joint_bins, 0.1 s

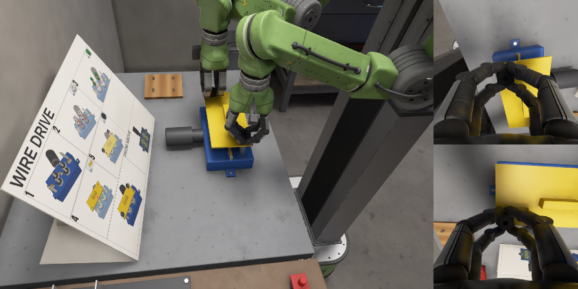R joints -30 -19 55 81 111 158 47, 395 -17 111, 0 0 -100, -7 100 0, 0, tips 18 -9 146, 18 6 145, -18 9 146, -18 -9 145. L joints -10 -58 81 84 127 138 -54, 336 153 110, 0 0 -100, 98 -19 0, 0, tips 19 6 144, 18 -9 145, -18 -6 144, -18 8 145. Torso joints 805. Base. Camera 498 650 635, -13 -66 -74, -99 13 6

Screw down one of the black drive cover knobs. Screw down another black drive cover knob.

128 132 121 134 121 135 165 2 128 128 128 128 128 128 128 127 128 128 129 128 128 123 135 123 131 123 86 0 127 129 128 128 127 128 128 127 128 128 129 129 128 128 128 128
